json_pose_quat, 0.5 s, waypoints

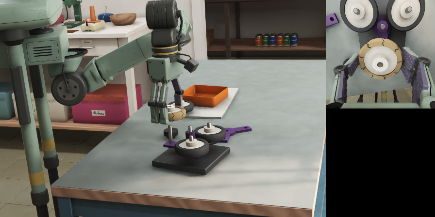R 508 -393 119, 0 0 -100, -58 -81 0, 82. Base. Camera 426 -1685 543, 5 95 -30, 99 -7 -7
{"arm": {"position": [0.508, -0.393, 0.119], "rotation": [0.001, 0.952, -0.306, 0.001], "gripper": 0.082}, "base": [0.000, 0.000, 0.000]}

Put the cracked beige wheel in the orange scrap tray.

{"arm": {"position": [0.566, -0.223, 0.136], "rotation": [0.002, 0.907, -0.422, 0.000], "gripper": 0.070}}
